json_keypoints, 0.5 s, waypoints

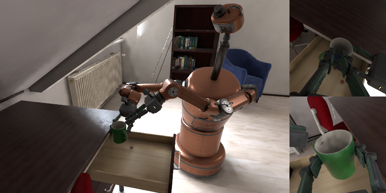R 731 -534 182, 93 -8 -35, -9 -100 0, 76. L 724 -476 260, 23 -76 -61, -95 -30 2, 19. Camera 1453 -246 742, -89 -18 -42, -20 98 1
{"right": {"points": [619.0, -524.8, 223.4, 735.1, -486.7, 181.4, 726.9, -582.3, 181.6]}, "left": {"points": [696.0, -385.4, 333.8, 705.2, -481.9, 260.5, 741.9, -470.2, 259.9]}}

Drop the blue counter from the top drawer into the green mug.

{"right": {"points": [618.9, -524.7, 223.9, 734.7, -490.6, 182.1, 727.2, -578.0, 182.2]}, "left": {"points": [700.7, -418.9, 315.2, 698.9, -527.1, 255.2, 756.5, -511.4, 255.0]}}
